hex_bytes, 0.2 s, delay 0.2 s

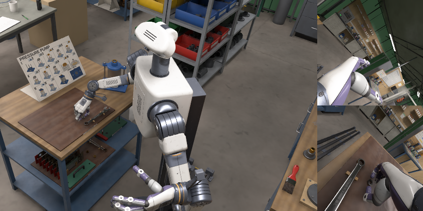R -327 1319 1417, -7 100 5, -57 0 -82, 15, tips 17 26 107, 18 67 107, 6 43 74, -10 40 66, -22 39 59. L -11 732 529, -90 -16 40, 41 -3 91, 96, tips 15 12 123, 21 -106 124, 4 -106 125, -13 -107 122, -28 -104 102. Base. Camera 1324, 7 63 77, 99 -11 0

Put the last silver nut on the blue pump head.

800800800800800800EAE80483F7FC8067CE803800800800800800800800800800800800800800800800000800800800800800800800800800800800800800800800800800800
